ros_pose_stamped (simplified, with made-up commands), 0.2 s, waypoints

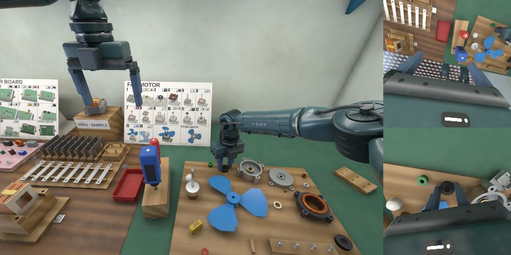R 573 -102 27, 0 -1 -100, 35 -94 1, 34. L 459 205 346, 0 0 -100, 0 -100 0, 110. Base. Camera 118 4 495, 84 4 -54, 5 -100 0
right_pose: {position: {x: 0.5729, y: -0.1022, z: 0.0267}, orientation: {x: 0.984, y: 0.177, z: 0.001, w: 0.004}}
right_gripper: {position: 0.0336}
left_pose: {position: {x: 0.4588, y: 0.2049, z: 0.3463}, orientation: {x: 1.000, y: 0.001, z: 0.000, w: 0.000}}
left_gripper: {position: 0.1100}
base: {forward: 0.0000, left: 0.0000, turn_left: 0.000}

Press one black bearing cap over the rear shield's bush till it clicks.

right_pose: {position: {x: 0.5719, y: -0.1023, z: 0.0437}, orientation: {x: 0.984, y: 0.177, z: 0.001, w: 0.004}}
right_gripper: {position: 0.0236}
left_pose: {position: {x: 0.4589, y: 0.2049, z: 0.3463}, orientation: {x: 1.000, y: 0.001, z: 0.000, w: 0.000}}
